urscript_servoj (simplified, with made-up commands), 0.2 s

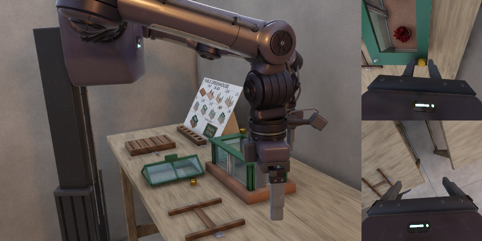R joints 111 76 -128 98 -71 2 109, 427 -440 1072, 0 0 -100, 4 -100 0, 110. L joints 69 0 -77 39 -80 -23 54, 571 19 994, 0 0 -100, 94 33 0, 34. Torso joints 930. Base. Camera 308 -1023 1391, -6 96 -27, 100 4 -7
right: servoj([1.9296, 1.3180, -2.2401, 1.7134, -1.2317, 0.0408, 1.9008])
right: rq_move(0)
left: servoj([1.1988, 0.0036, -1.3460, 0.6876, -1.4016, -0.4009, 0.9414])
left: rq_move(176)
set_torso([0.930])
set_base([0.000, 0.000, 0.0000])

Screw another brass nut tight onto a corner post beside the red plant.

left: servoj([1.1666, 0.0015, -1.2545, 0.6756, -1.4203, -0.4881, 1.3767])
set_base([0.000, 0.000, -0.0002])
